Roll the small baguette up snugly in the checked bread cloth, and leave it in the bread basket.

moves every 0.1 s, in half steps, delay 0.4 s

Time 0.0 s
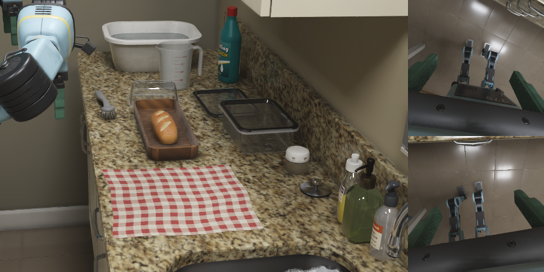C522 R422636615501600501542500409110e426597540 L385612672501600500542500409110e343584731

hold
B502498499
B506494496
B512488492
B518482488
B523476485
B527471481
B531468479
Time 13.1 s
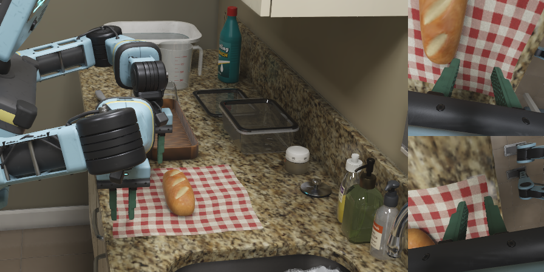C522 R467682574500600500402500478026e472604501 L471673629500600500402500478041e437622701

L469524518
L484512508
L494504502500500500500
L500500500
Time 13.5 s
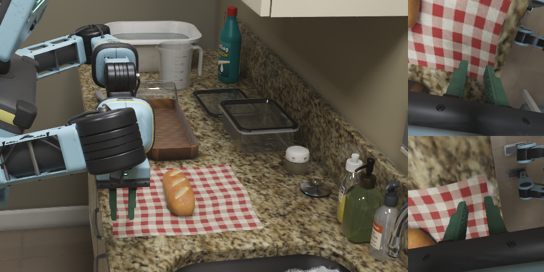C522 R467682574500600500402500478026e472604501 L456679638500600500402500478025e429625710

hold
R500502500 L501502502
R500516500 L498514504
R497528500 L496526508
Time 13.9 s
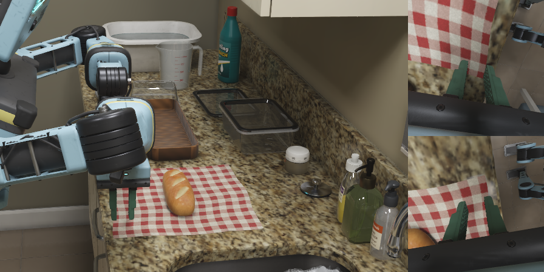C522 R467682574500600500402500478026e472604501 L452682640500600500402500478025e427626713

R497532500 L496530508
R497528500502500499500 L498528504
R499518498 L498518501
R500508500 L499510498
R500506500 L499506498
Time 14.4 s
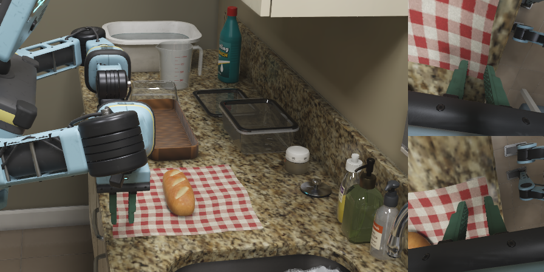C522 R467685574500600500402500478026e473606502 L452685641500600500402500478025e426628713

R500506500 L500506500
hold
hold
hold
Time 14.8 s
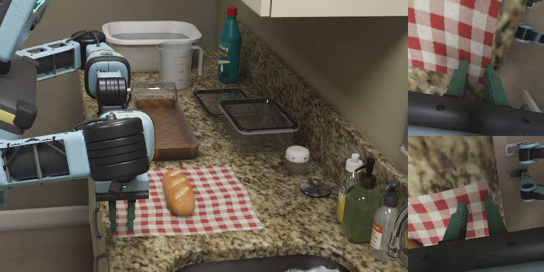C522 R466689574500600500402500478026e474608502 L451689642500600500402500478025e426630714

hold
L500504500
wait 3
R500506500500500500490 L501506502500500500490
R500506500500500500490 L501506502500500500490
R500506500498500501490 L500504500501500502490
R500506500498500501492 L500504500501500502492
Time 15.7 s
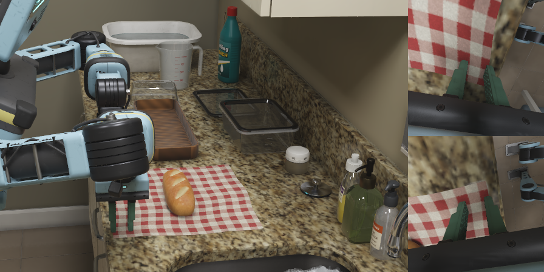C522 R466689574500600500402501478026e474608502 L451689641500600500402500478025e426631714

R500506500500500500493 L500506500500500500494
hold
R500506500500500500495 L498504501498500501495
hold
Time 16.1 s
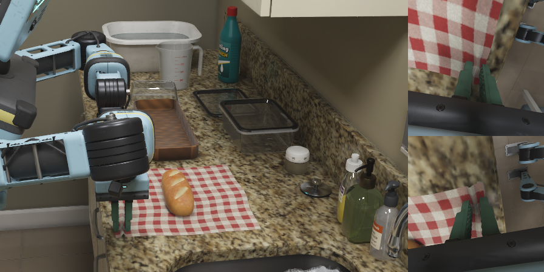C522 R466689574500600500402500478007e474608502 L451689641500600500402500478006e426631713

hold
hold
R500504497
R499500498 L500500500
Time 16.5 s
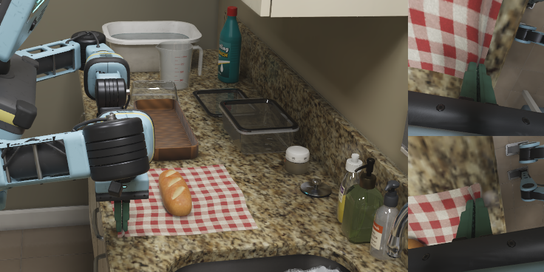C522 R466689574501600500402501478002e474608502 L451689641500600500402500478002e426631714

R500492500 L500492500
R500484500 L501482502
R500484500 L498482501
R500490500
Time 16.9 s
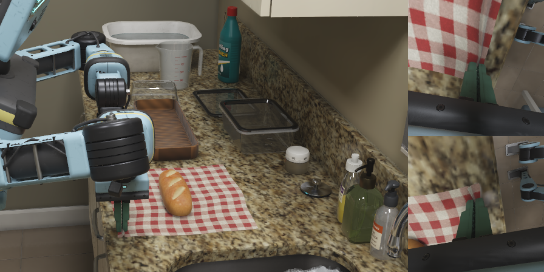C522 R466689574500600501402501478002e474608502 L451689641500600500402500478002e426631714

hold
hold
hold
hold
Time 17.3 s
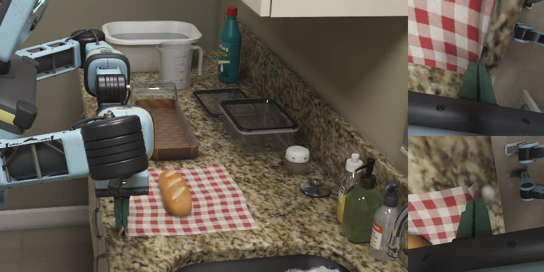C522 R466686574500600500402500478002e473607501 L451686641500600500402500478002e425629714

R503486500498500504500 L504484502500500503500
R508470501498500507500 L510468502499500508500
R515458503498500510500 L513458503499500511500
R519452505497500513500 L518452503497500513500
R528448508496500514500e497484505 L529448507497500513500
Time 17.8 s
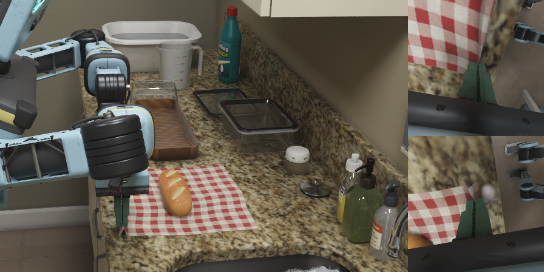C522 R466686574500600500402500478002e473607501 L451686642500600500402500478002e425629714

R539446509496500514500e499486511 L539446509497500515500
R550450513496500517500e504492520 L549450511496500517500
R558456514497500518500 L558454514496500517500
R568466516496500517500 L568464516496500517500e527488470
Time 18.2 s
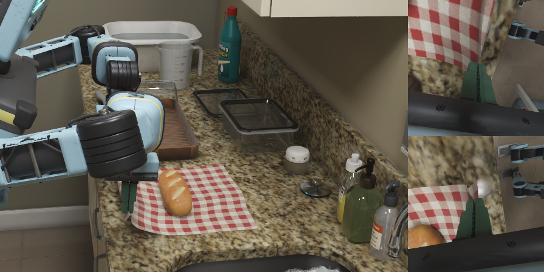C522 R470676575492600499403492478002e472605501 L455677642492600498403491478002e426626713

R577476517494500518500 L575476518497500518500e532492463
R581494519494500518500 L578494518497500518500e538500455
R581508519496500517500e524528569 L579508517497500518500e539492447
R575520518496500517500e521530571 L577522517497500515500e539496444
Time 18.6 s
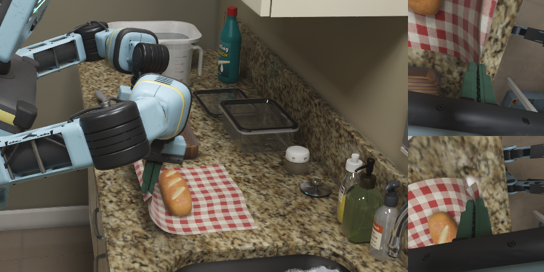C522 R481665578479598496405479479002e473603505 L466666645479598495405479479002e430623709

R569532518496500517500 L570532515497500515500e541504437
R557552512494500515500 L556552513497500515500e538516439
R547552510496500514500 L546552511496500514500e535526442
R532550507496500511500 L529552507497500513500e527534451
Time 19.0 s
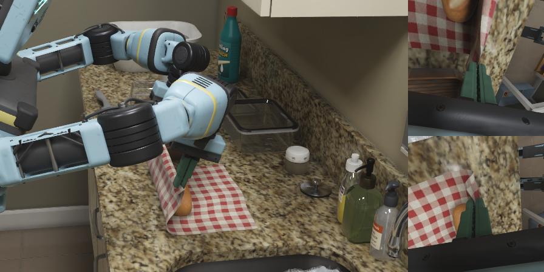C522 R498664582466594492409465479002e477608518 L482664649465593492409464480002e438621699

R517558504496500511500 L515558503499500511500e522542461
R507548502496500508500 L508548504499500508500e514534473
R503540500498500507500 L501542502499500508500e512528477
R502522499498500504500 L500524500e504512486
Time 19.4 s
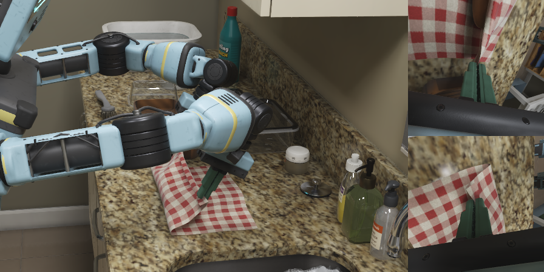C522 R510674585454588490414453480002e480618534 L494674652455588489414453481002e446624686

hold
hold
L498502501
hold
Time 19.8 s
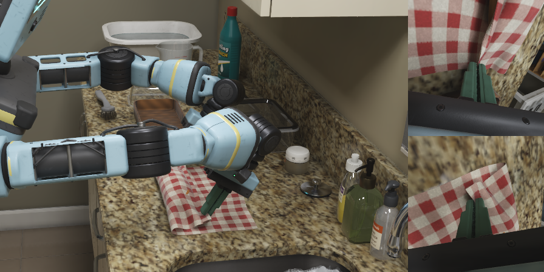C522 R511684585449585488417448481002e481627542 L495684652448585488417447481002e449631679

R500500500
hold
L500502503
hold
hold
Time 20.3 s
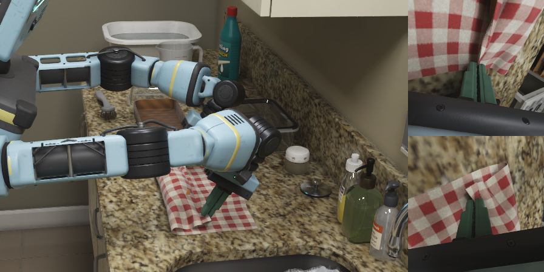C522 R511684585449585488417447482002e481628542 L495684652449585488417447481002e450631678

L500500500
hold
R500500500500500500524 L500500500500500500524
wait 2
R500500500
hold
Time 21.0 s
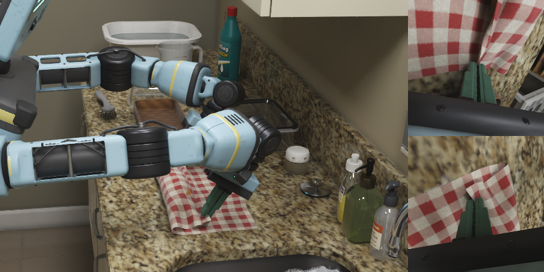C522 R511684585449585488417447482002e481628542 L495684652449585488417447481002e449632679

hold
R507496502502500496500 L507494502501502494500
R518486503504500486500 L518484503503502485500
R529478507505500475500 L531478506505500475500
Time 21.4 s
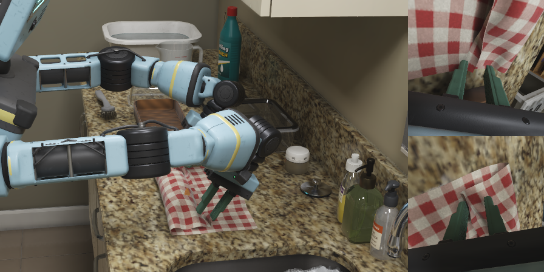C522 R511684585449585488417447482026e481628542 L495684652449585488417447481026e449632679

R536480509506500469500 L536480506507500471500
R542488509507498468500 L545488507507500468500
R552496509509498467500 L555496506506500466500
R560502510509500467500 L562502506506500466500
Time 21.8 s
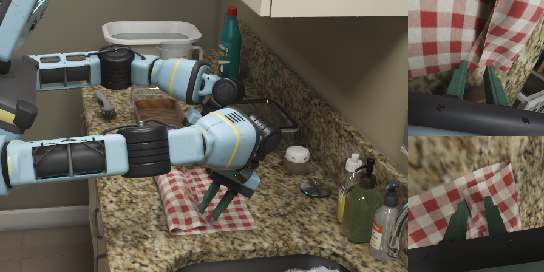C522 R514682585455589490413454481026e481624540 L498682653455589490413454481026e449628680

R563508513509500467500 L565506506509500467500
R557510512507500471500 L559506505508498470500
R546508508505500475500 L548506504505500475500e502494496
R531506506504500483500 L533504501503500482500e502494499
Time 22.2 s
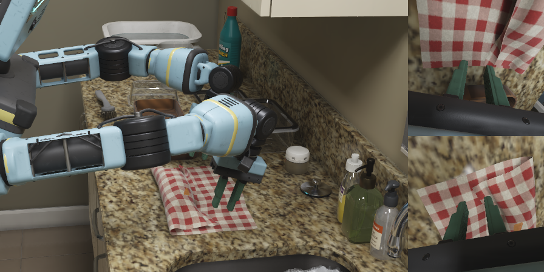C522 R522680587475597494406474478026e480620538 L507680654475597494406474480026e448626682

R513502503504500492500 Le498494501
R503500500
hold
hold
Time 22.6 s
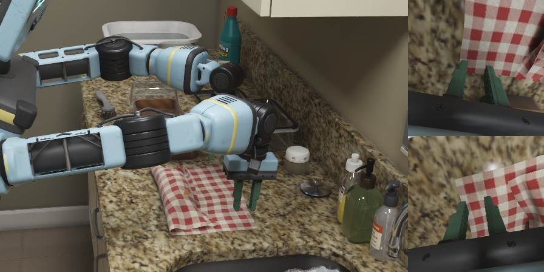C522 R534681590496600499403496478026e480620538 L519681655496600499402496479026e448625680

hold
R499502498 L498504501
R495516494 L493518504
R493530488499500498500 L487532506
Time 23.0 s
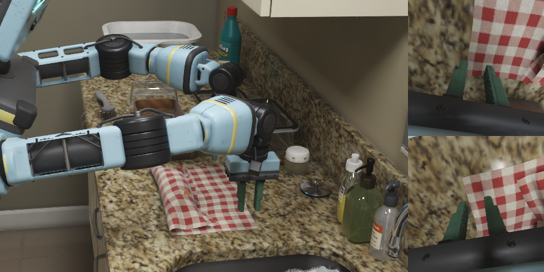C522 R536682590500600500403500478026e480620537 L521681655500600500402500479026e448624680

R492536491 L488538505
R495532494 L491534502
R497522497 L496524501502498499500
R499512498 L498514501
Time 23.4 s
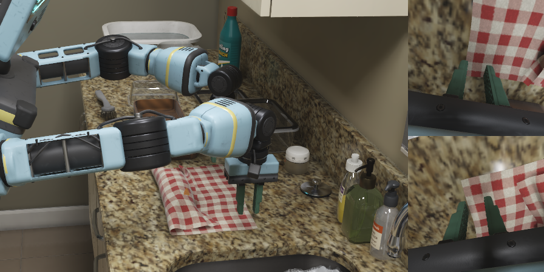C522 R535684589500600500403500478026e481620536 L520684656500600500402500479026e448625681

hold
L500510500
hold
hold
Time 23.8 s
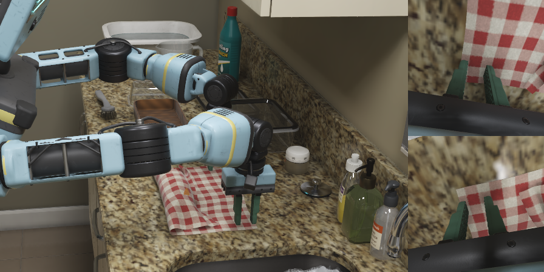C522 R534689588501600500403501478026e481622533 L518689656501600500403501478025e447628684

R500508500498500501490 L500510500498500501490
R500508500498500501490 L500510500498500501490
R500508500498500501490 L498510501500500500490
R500508500500500500492 L498510501501500502492
R500508500500500500493 L501510502500500503494
R502508499498500501495
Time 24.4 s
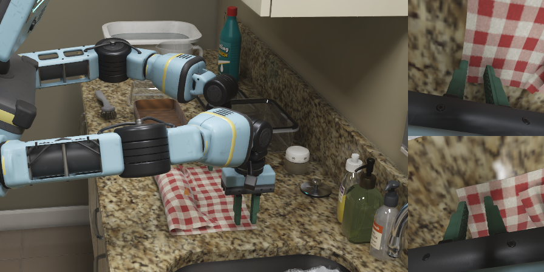C522 R534689588500600500402500478025e481622533 L518689656501600500403501478019e447628684

L501510502500500500495
hold
hold
hold
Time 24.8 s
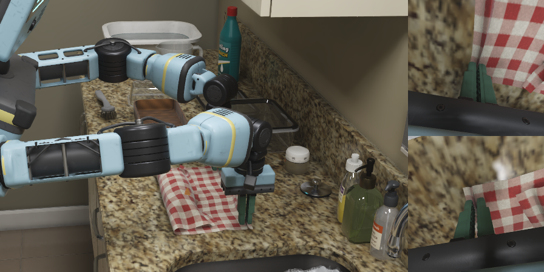C522 R534689588501600500402501478006e481622533 L518689656500600500403500478002e447628684

R500506500 L500508500
R500504500 L500504500
R500496500 L501498502
R500486500 L501488502
R500482500 L500484500
hold
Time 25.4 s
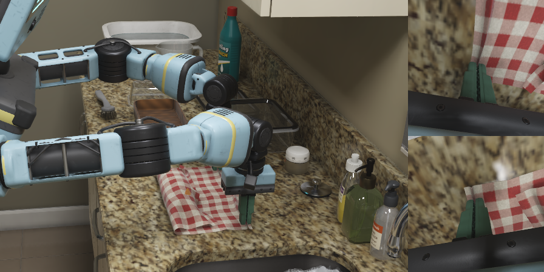C522 R534689588500600500402500478002e481622533 L518689656501600500403501478002e447628684

hold
L500500500
hold
R499492498502500499500 L498492501
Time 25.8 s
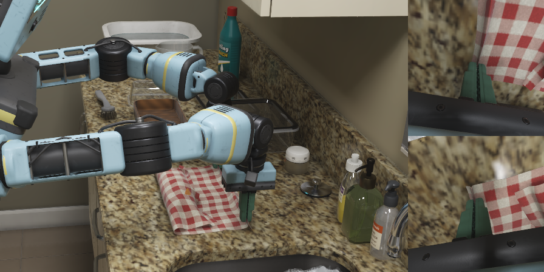C522 R534687588500600499402500478002e481621533 L518687656501600500403501478002e447627684

R496478498502500493500 L496476498501502494500
R493464498504500489500 L490462498504502489500
R485454497504500486500 L485452497504500486500
R476448494503500485500 L476448496503498485500e472460539
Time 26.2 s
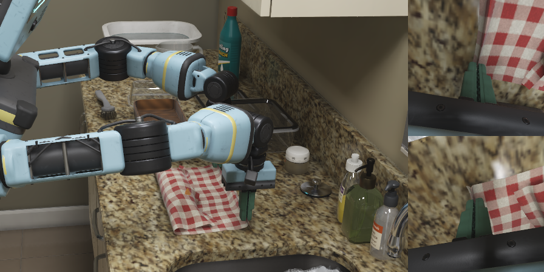C522 R534686588500600499402500478002e481621533 L518687656500600500403501478002e447627685

R468446493504500483500 L469446494504500483500e469456541
R457448489505500481500 L458446491505500481500e462456542
R447452487505500481500 L446450488505500481500
R437458485505500481500e471450443 L434456487506500479500
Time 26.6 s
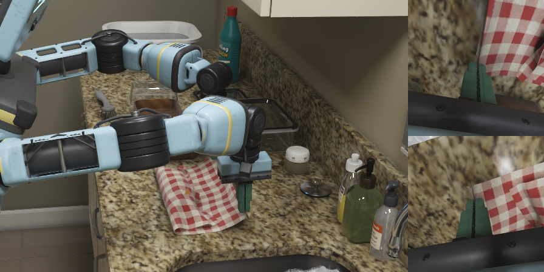C522 R532679587507600502403508478002e480615527 L516680656507600502403508478002e444622689

R429466484505500478500 L428466485505500478500
R422484482505500478500 L422484482505500478500
R421500480505500478500 L419502481506500479500
R424514480506500479500 L423514483506500479500
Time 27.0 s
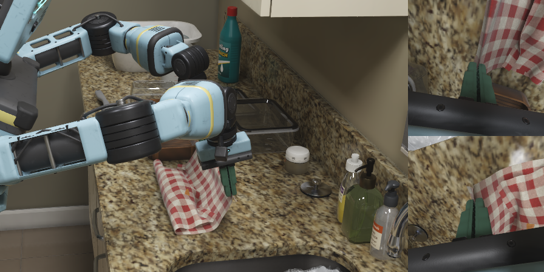C522 R523668585522597505405522478002e476605515 L508668654522597505405523479001e436613699

R428528482505500481500e491506468 L428526485505500481500
R437538485505500481500e503524479 L434538487505500481500
R450548487503500479500e512530493 L447548490505500481500
R463554490503500482500e515528506 L462554492506500482500
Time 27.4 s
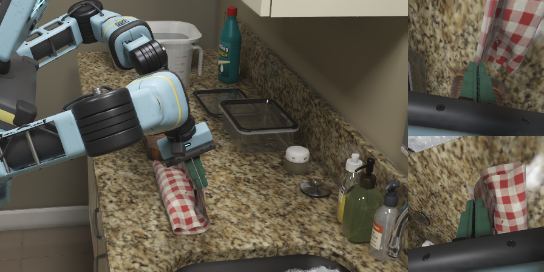C522 R507664582539592509410540480002e469597503 L491664650539592509410540480002e426608707

R476554494503500485500 L476554496506500485500
R489550496503502487500 L487550497504500486500
R496544498503502487500 L494544499503498487500
R499532498501500492500 L498532501502500493500
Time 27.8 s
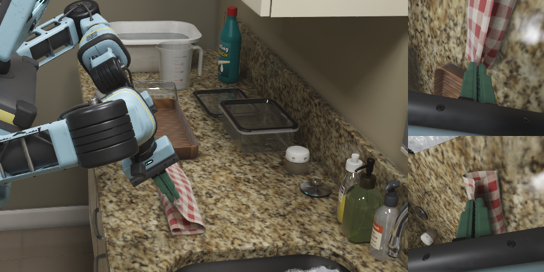C522 R494671578553584513418554481002e469601498 L477671646553584512418554482002e424610711

hold
L500504503502500499500
hold
hold
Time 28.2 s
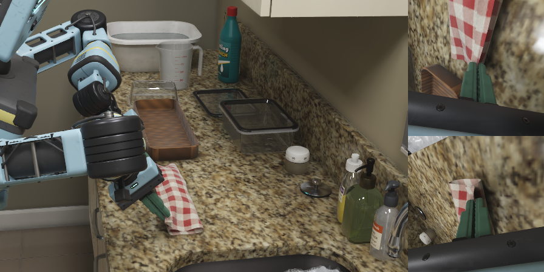C522 R490683578562577515425564484002e474609502 L474683645562577514425564483002e428618710

hold
hold
R500502497499502498524 L501500502501498502524
hold
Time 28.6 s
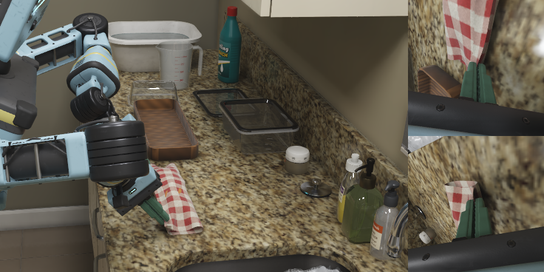C522 R490684578562577515425564483002e474609502 L474684645563576514426565483002e428618710

R502500499 L501500502
hold
hold
R501500502
hold
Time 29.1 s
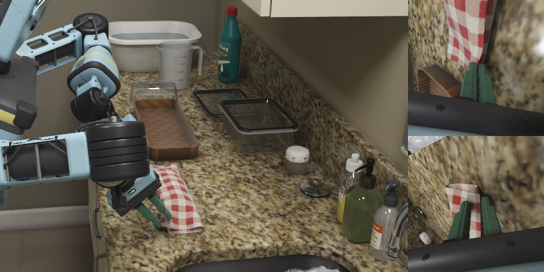C522 R490684577563576515425565484025e474609502 L474684645563577515425564483002e428618710

hold
R493496498499498506500 L493494498500500503500
R481486495496498514500 L481484495498500510500
R473480489495500522505e484468487 L477470488497500518510e489466496
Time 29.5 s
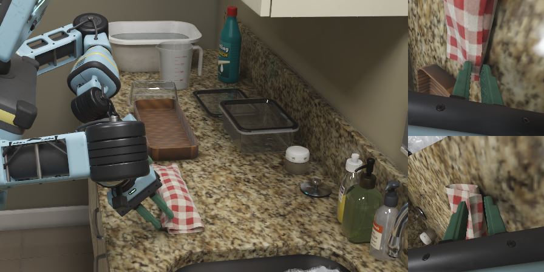C522 R490684577563576514425565484026e474609502 L474684646563577515425564483022e428618710

R472476485492500528500e480468480 L484460477496500527500e497456487
R475474479492500530517e477474472 L501454467494500531521e508458478
R478474474493500529500 L522456458491498533500
R482466469495500528520 L540460451491498533519
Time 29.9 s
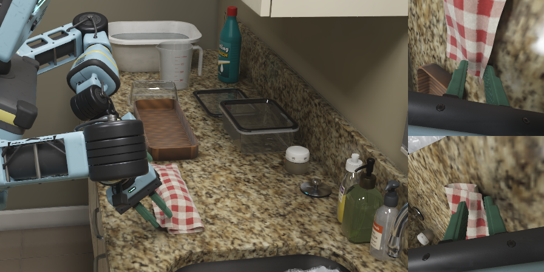C522 R489683577559579514423561482026e473607501 L472682645560579514423562483026e427617710

R481464461493500529500 L548472445493500532500
R484462459493500526521 L552482441493500532518
R485468460493500526500e484516462 L557490437493500532500
R486468462492500528520e489520468 L555494438492500530515
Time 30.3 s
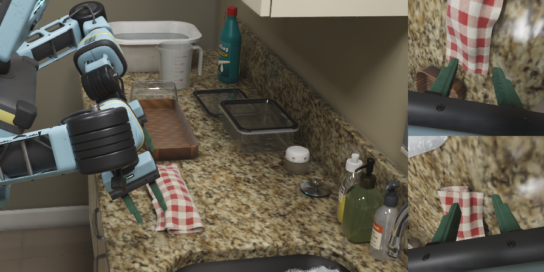C522 R482676572539592509411540479055e467601493 L473672637539592510411540479059e431608703

R486470462493500529500 L552496444492498528500
R487470466493500526513 L541496455495498522506
R488476473494500521500 L528496468497500515500
R493484482496500514500 L519498482496500508500
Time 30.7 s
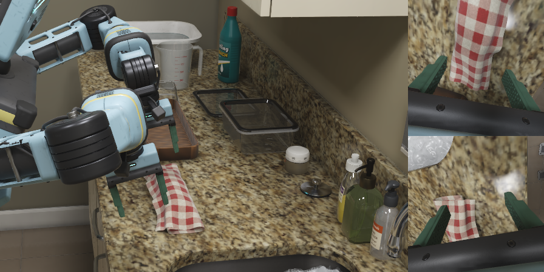C522 R478668563519598504405520477090e463603484 L485668625515599505404516478091e442610687

R496492493
hold
hold
hold
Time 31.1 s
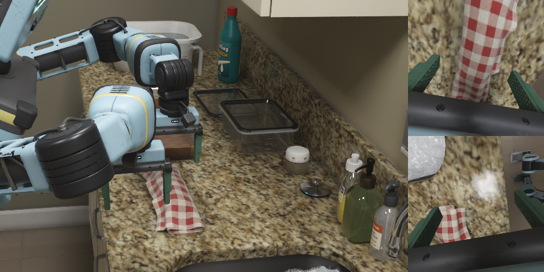C522 R476663557503600500403503477110e461603481 L492668616500600502403501477104e447613678

L493516498500498500500e500498500
L488534495
L488552495499498498500
L489564496
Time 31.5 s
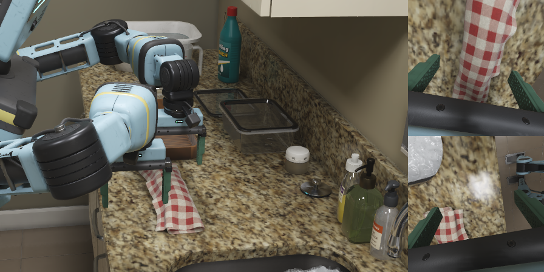C522 R476662556500600499403500477110e460604481 L493667616499600501403499477104e447613676

L493564498
L497554500500498500500
L500540500e501514502
L500528500
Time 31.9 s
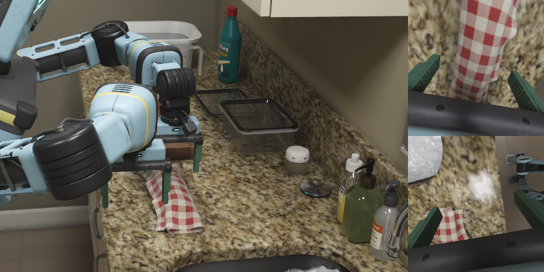C522 R476662556501600499403500477110e460604481 L491674615500600500403500476104e448615677

L500514500
hold
hold
L500498500500500500496
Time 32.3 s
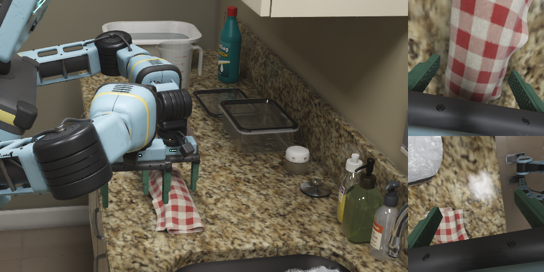C522 R476662556501600499403500477110e460604481 L490686615500600500403500475104e449621678

hold
L500500500500500500496
hold
L500500500500500500496
